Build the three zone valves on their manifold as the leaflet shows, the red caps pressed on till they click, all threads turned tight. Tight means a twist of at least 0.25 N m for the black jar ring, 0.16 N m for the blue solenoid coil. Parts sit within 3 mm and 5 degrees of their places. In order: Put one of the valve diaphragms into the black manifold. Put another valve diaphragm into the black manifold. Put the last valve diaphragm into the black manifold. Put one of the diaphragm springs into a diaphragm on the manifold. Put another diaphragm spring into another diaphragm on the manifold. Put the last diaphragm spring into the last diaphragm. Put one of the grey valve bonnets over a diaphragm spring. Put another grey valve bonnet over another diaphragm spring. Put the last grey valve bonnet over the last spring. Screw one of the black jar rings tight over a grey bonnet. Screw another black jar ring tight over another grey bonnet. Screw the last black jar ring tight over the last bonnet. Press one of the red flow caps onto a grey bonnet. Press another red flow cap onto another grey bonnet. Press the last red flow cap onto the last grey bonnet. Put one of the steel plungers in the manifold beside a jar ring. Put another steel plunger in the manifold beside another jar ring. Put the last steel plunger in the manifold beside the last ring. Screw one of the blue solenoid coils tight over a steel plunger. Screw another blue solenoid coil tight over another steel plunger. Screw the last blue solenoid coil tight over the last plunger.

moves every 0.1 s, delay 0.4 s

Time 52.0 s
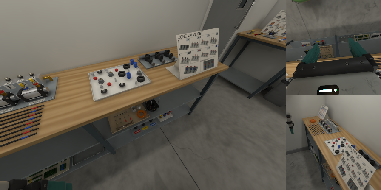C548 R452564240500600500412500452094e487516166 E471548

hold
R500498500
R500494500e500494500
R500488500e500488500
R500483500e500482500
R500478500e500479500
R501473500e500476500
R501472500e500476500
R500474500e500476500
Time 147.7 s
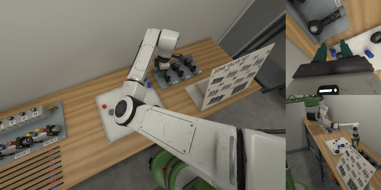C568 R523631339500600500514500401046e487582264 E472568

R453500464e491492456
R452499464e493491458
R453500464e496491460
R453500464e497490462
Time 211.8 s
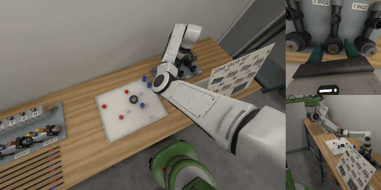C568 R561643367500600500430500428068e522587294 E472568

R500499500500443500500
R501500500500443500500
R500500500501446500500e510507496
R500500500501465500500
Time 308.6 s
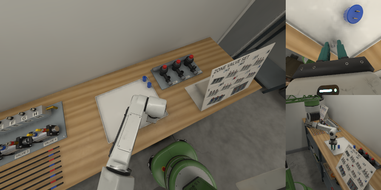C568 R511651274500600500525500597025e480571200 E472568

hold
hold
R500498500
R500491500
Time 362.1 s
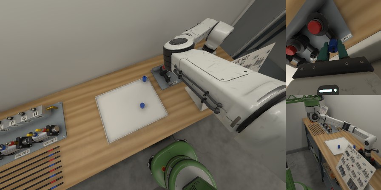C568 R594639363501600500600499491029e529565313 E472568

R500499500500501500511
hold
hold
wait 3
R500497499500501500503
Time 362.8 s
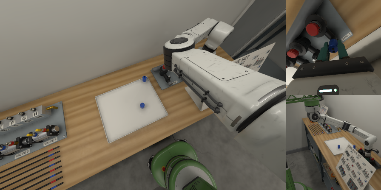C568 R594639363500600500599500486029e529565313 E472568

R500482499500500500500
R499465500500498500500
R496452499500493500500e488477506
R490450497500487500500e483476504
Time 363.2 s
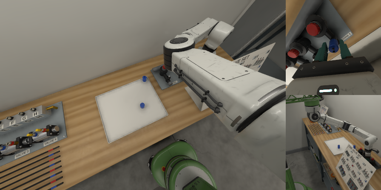C568 R593639363500600500599500485043e529565313 E472568

R473462493500484500500
R457479490499483500500
R447492488499483500500
R445498486500483500500
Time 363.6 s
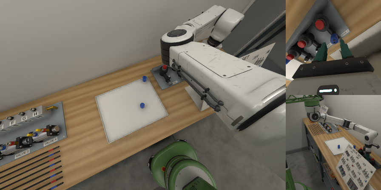C568 R592624362500600500600500492043e526560315 E472568

R444500486500483500500
R444500487499483500500e461502469
R444500487499483500500
R444500486500483501500
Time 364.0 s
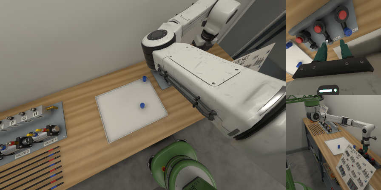C568 R574616358500600500599500516043e511556310 E472568

R444501486500483501500
R444501487499483500500
R444503487499483500500
R445506487500483500500e478501465
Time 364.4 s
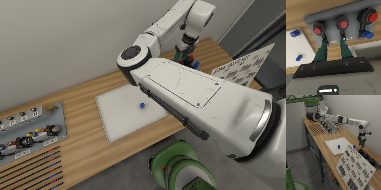C568 R551616353501600500592499540043e494558296 E472568

R446511487500483500500e481502465
R448517487500483500500
R454528488500483501500
R461537491500484501500
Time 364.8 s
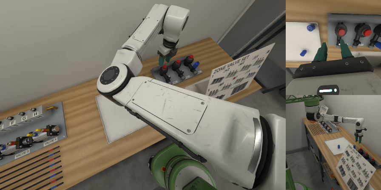C568 R527617348500600500579500561043e482560281 E472568

R475541494500488500500
R487539497500493500500
R496525499
R499509500
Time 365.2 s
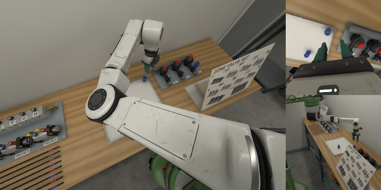C568 R507626343500600500561500579043e476563267 E472568

R500500500
hold
hold
R500508500500495500500
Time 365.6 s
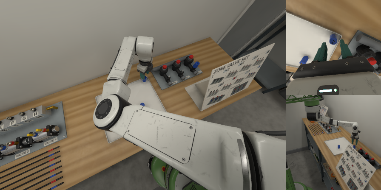C568 R501639342500600500554500584043e478570263 E472568

R500516500500492500500
R500521500500494500500
R500520500
R500517500
R501514499
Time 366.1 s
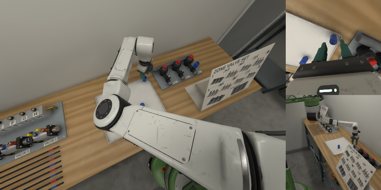C568 R501640342500600500552500585043e479571263 E472568

hold
R500502500
hold
R500500500500500500460
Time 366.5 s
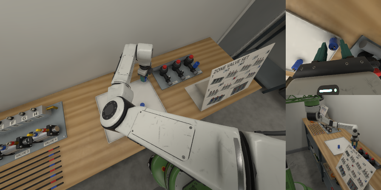C568 R501649342500600500547500588043e481575263 E472568

R500500499500500500460
R500500499500500500460
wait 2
R500499500500500500462
hold
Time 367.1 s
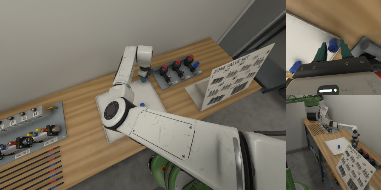C568 R501651342500600500547500588043e482576263 E472568

hold
R500495500
R500488500e495493501
R500482500e493490501
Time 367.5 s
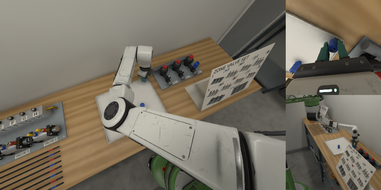C568 R501651341500600500547500588029e482576263 E472568

R500478500
R501481500
hold
hold
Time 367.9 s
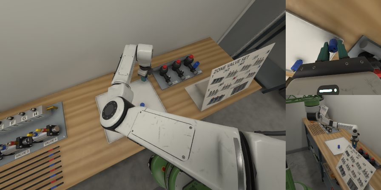C568 R501648341500600500547500588029e481574263 E472568

hold
R500499500
R500497500500499500500
R502484501500497500500
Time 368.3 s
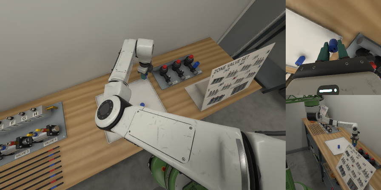C568 R501642341500600500547500588029e479571263 E472568

R505471501500494500500
R513468502500489500500
R520473502500484500500
R527480504500482500500
R530485505500482500500
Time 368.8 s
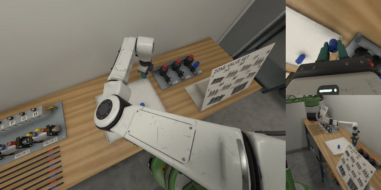C568 R502638342500600500545500589029e479571263 E472568

R533489505500482500500
R533492505500482500500e511504517
R534495505500482500500e512505517
R534497505500482500500e514507517
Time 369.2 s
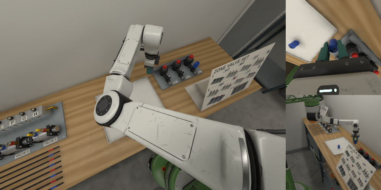C568 R511627343500600500524500597029e479569266 E472568

R534498505500482500500
R534498505500482500500
R535499505500482500500
R534500505500482500500
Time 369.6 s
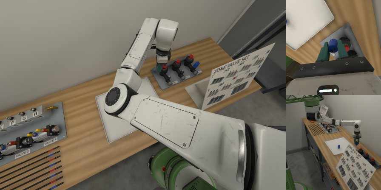C568 R525625345500600500498500600029e483571272 E472568

R534500505500481500500
R534501505500481499500
R534501505500482499500
R534502505501482500500e517500518
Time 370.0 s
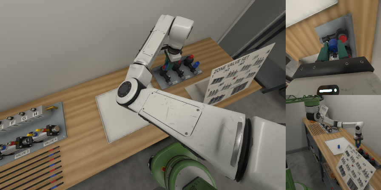C568 R539624347500600500471500596029e490575279 E472568

R534503505501482500500e515494520
R533506505500483500500e518498518
R530511504500486500500
R525515504500490500500
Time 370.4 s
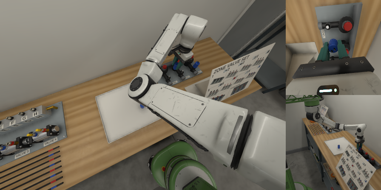C568 R553625349501600500447501585029e499579286 E472568

R514510502
hold
hold
hold
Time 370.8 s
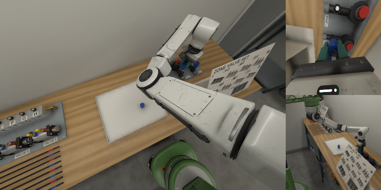C568 R566629351500600500429500571029e507579293 E472568

R500500500500499500500
hold
hold
R500505500
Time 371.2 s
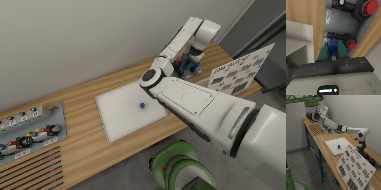C568 R568630351500600500428500569029e510580294 E472568

R500511500
R500514500
R500513500
R500510500
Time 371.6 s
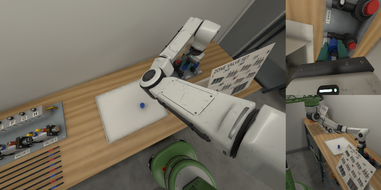C568 R568631351500600500427500568029e510580293 E472568

R500507500
R500503500
hold
hold
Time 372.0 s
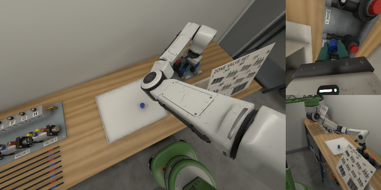C568 R568636351500600500427500568029e511582292 E472568

R500501500500522500500
R500501500500545500500
R500501500500555500500e490481510
R500501500500556500500
R500501500500556500500
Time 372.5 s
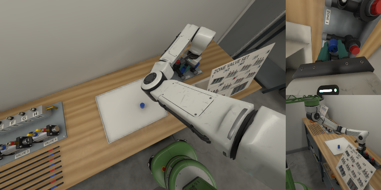C568 R568637351500600500427500568029e511583292 E472568

R500501500500556500500
R500501500500556500500
R500501500500556500500e495481510
R500501500500556500500
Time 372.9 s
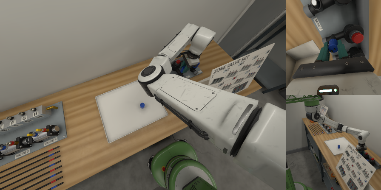C568 R568637351500600500489500599029e508577295 E472568

R500501500501556501500
R500501500501556501500
R500501500500557500500
R500500500500556500500
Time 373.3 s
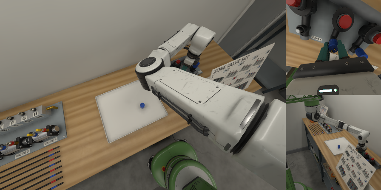C568 R568637351500600500563500577029e505570299 E472568

R500501500500552500510e499485508
R500501500500534500509
hold
hold
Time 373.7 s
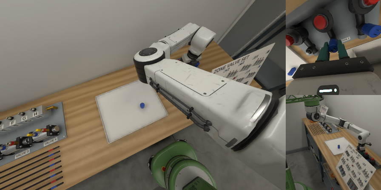C568 R568638351500600500600500507029e504564302 E472568

R500500500
hold
hold
hold
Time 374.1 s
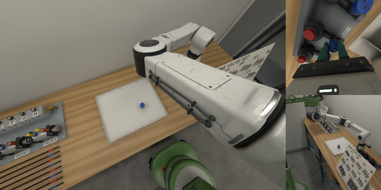C568 R568637351500600500591500458032e504559304 E472568

R500499500500477500500
R500500500500454500500
R500500500500443500500
R500500500500442500500
R500500500500442500500e503513494
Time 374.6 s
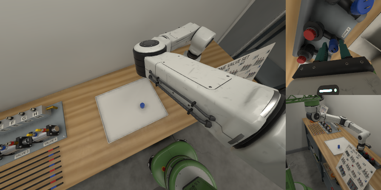C568 R568637351500600500592500462038e504559304 E472568

R501500500500443500500
R500499500500443501500
R500500499500443500500
R500500500500442500500
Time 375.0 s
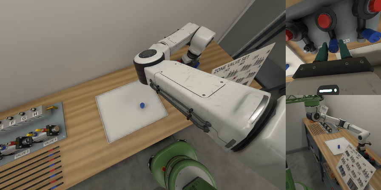C568 R568638351501600500591500540038e504565301 E472568

R500500500500442500500e506515492
R501500500500442500500
R500500500500443500500
R500500499500443500500
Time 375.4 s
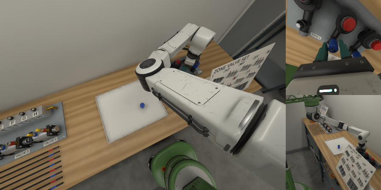C568 R568638351500600500532500595038e506572298 E472568

R500499499500442501500e509516492
R500500500500442501500
R501500500500443500500
R501500500500443500500
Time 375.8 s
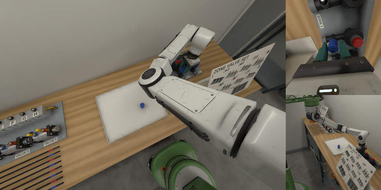C568 R568638352501600500452500588038e509579294 E472568

R501500500500443500500e513516491
R500500500500442500500
R500499500501442500500
R500499499500443500500
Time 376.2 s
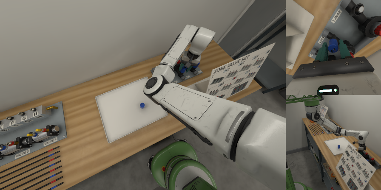C568 R568638352500600500403500523038e513587290 E472568

R500500499500443500500e515513492
R500500500500442500500
R500500500500442501500
R501500500500443501500
